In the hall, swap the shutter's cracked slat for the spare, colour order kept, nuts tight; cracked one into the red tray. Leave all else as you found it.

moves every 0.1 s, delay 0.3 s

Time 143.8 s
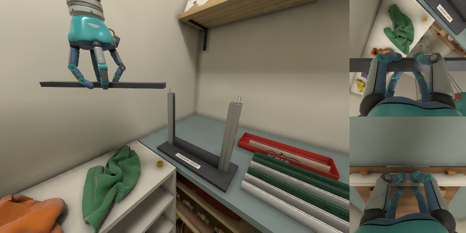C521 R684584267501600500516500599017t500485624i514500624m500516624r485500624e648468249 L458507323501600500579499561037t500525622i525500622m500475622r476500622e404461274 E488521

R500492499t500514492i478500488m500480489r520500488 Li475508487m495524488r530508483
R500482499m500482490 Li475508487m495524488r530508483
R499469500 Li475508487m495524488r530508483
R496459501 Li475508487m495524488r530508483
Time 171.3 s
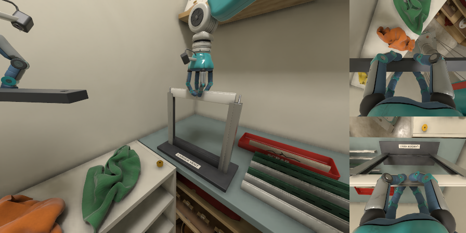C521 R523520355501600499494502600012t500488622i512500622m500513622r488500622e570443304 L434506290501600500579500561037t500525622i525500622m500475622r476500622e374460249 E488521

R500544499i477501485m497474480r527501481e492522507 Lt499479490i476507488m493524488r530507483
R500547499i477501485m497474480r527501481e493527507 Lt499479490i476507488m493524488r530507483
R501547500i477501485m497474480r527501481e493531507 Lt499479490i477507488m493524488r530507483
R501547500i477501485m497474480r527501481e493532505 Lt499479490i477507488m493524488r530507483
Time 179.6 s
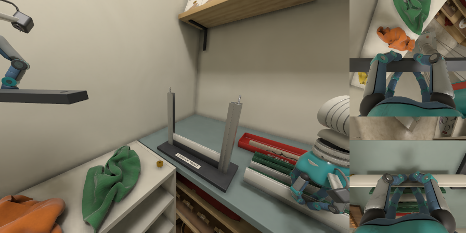C521 R581570297500600500494500600011t500488622i512500622m500513622r487500622e629465284 L434507290501600500579500561037t500525622i525500622m500475622r476500622e373460249 E488521

R500446502 Lt499479490i477507489m493524488r530507483
R500445502499500500500 Lt499479490i477507489m493524488r530507483
R501445503498500499500 Lt499479490i477507489m493524488r530507483
R500446503 Lt499479490i477507489m493524488r530507483
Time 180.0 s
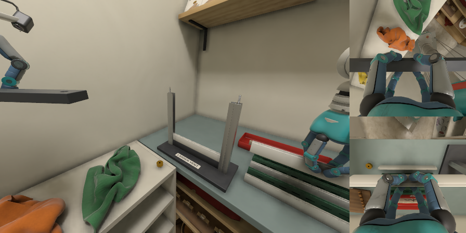C521 R581547298501600499494501600011t500488622i512500622m500513622r487500622e635454272 L434507290501600500579500561037t500525622i525500622m500475622r476500622e373460249 E488521

R498449505e500489490 Lt499479490i477507489m493524488r530507483
R495454508499500499500e496487499 Lt499479490i477507489m493524488r530507483
R489461513e490486510 Lt499479490i477507489m493524488r530507483
R483468518 Lt499479490i477507489m493524488r530507483
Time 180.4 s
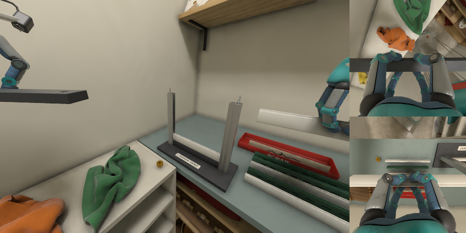C521 R581520300502600497495503600011t500488622i512500622m500513622r487500622e639447262 L434507290501600500579500561037t500525622i525500622m500475622r476500622e373460249 E488521

R477476523 Lt499479490i477507489m493524488r530507483
R472484527 Lt499479490i477507489m493524488r530507483
R466490531 Lt499479490i477507489m493524488r530507483
R462495534 Lt499479490i477507489m493524488r530507483
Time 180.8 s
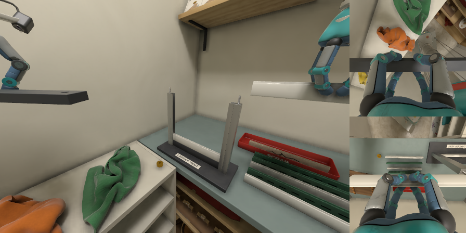C521 R575507307503600497495504600011t500488622i512500622m500513622r487500622e635443266 L434507290501600500579500561037t500525622i525500622m500475622r476500622e373460249 E488521

R461498536e458492535 Lt499479490i477507489m493524488r530507483
R460499536e456494533 Lt499479490i477507489m493524488r530507483
R460498536500500501500e456499530 Lt499479490i477507489m493524488r530507483
R461498535 Lt499479490i477507489m493524488r530507483
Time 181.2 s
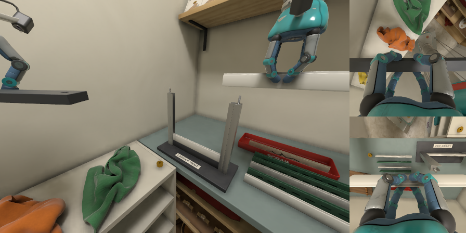C521 R558504323503600496495504600011t500488622i512500622m500513622r487500622e616436284 L434507290501600500579500561037t500525622i525500622m500475622r476500622e373460249 E488521

R462498535 Lt499479490i477507489m493524488r530507483
R461498536 Lt499479490i477507489m493524488r530507483
R463499535 Lt499479490i477507489m493524488r530507483
R465501533 Lt499479490i477507489m493524488r530507483
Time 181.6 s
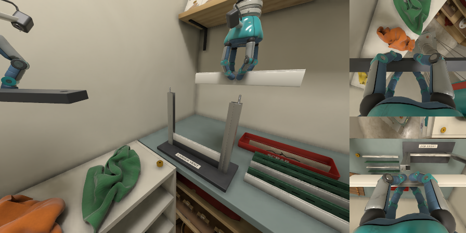C521 R540504339503600496495504600011t500488622i512500622m500513622r487500622e596438297 L434506290501600500579500561037t500525622i525500622m500475622r476500622e373460249 E488521

R473507524 Lt499479490i477507489m493524488r530507483
R484514514 Lt499479490i477507489m493524488r530507483
R493517507501501500500e487510505 Lt499479490i477507489m493524488r530507483
R498517503e494507503 Lt499479490i477507489m493524488r530507483
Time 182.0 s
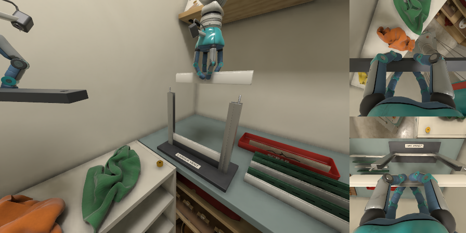C521 R526505352503600496495504600011t500488622i512500622m500513622r487500622e580443303 L434506290501600500579500561037t500525622i525500622m500475622r476500622e374460249 E488521

R500511500 Lt499479490i477507489m493524488r530507483
Lt499479490i477507489m493524488r530507483
R501498499 Lt499479490i477507489m493524488r530507483
Lt499479490i477507489m493524488r530507483
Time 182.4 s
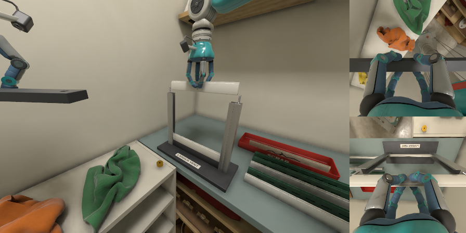C521 R523513355503600496495504600011t500488622i512500622m500513622r487500622e573448306 L434506290501600500579500561037t500525622i525500622m500475622r476500622e373460249 E488521

Lt499479490i477507489m493524488r530507483
Lt499479490i477507489m493524488r530507483
Lt499479490i477507489m493524488r530507483
R499501499m499474482r527500482 Lt499479490i477507489m493524488r530507483
R498505499499500499500 Lt499479490i477507489m493524488r530507483
R498507500m499474482 Lt499479490i477507489m493524488r530507483
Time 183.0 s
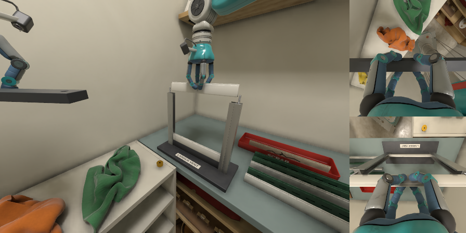C521 R523513355503600497495504600011t500488622i512500622m500513622r487500622e573448306 L434506290501600500579500561037t500525622i525500622m500475622r476500622e373460249 E488521

R498506500m499474482 Lt499479490i477507489m493524488r530507483
R499506500m499474482 Lt499479490i477507489m493524488r530507483
R500508499501500501500m499474482 Lt499479490i477507489m493524488r530507483
R501512498502500502500m499474482 Lt499479490i477507489m493524488r530507483
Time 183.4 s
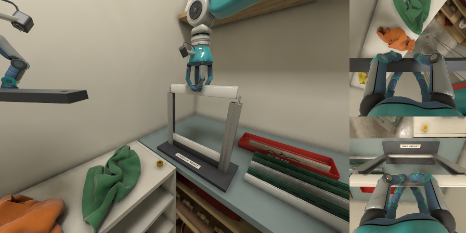C521 R522516355504600496495505600011t500488622i512500622m500513622r487500622e572450307 L434506290501600500579500561037t500525622i525500622m500475622r476500622e374460249 E488521

R502515498503501503500m499474482 Lt499479490i477507489m493524488r530507483
R502522498m499474482 Lt499479490i477507489m493524488r530507483
R501530499m499474482e498513504 Lt499479490i477507489m493524488r530507483
R500538499m499474482 Lt499479490i477507489m493524488r530507483
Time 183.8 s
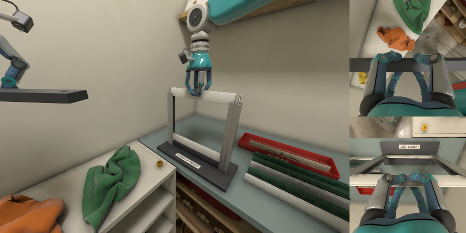C521 R522520355502600497495503600011t500488622i512500622m500513622r487500622e573452307 L434506290501600500579500561037t500525622i525500622m500475622r476500622e373460249 E488521

R500542500m499474482 Lt499479490i477507489m493524488r530507483
R500544500m498474482 Lt499479490i477507489m493524488r530507483
R500543499m498474482 Lt499479490i477507489m493524488r530507483
R501542499m498474482e493525502 Lt499479490i477507489m493524488r530507483
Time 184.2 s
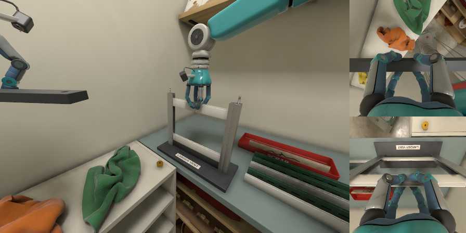C521 R522534355500600498496502600011t500488622i513500622m500513622r487500622e574458308 L434507290501600500579499561037t500525622i525500622m500475622r476500622e374460249 E488521

R501540499m498474482e491524501 Lt499479490i477507489m493524488r530507483
R501530500m498474482 Lt499479490i477507489m493524488r530507483
R502520500m498474482r527500481 Lt499479490i477507489m493524488r530507483
R502513500m498474482 Lt499479490i477507489m493524488r530507483
